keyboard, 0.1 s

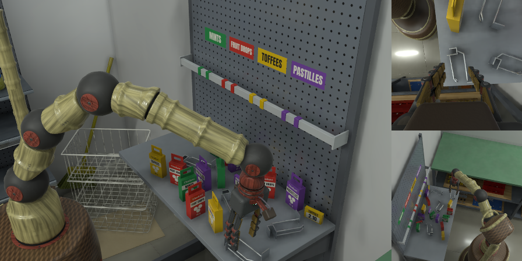R 101 846 856, -8 99 11, 84 1 54, 61. Base. Camera 924, -2 51 86, 100 4 0

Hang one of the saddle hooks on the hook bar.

> d2 f3 q1
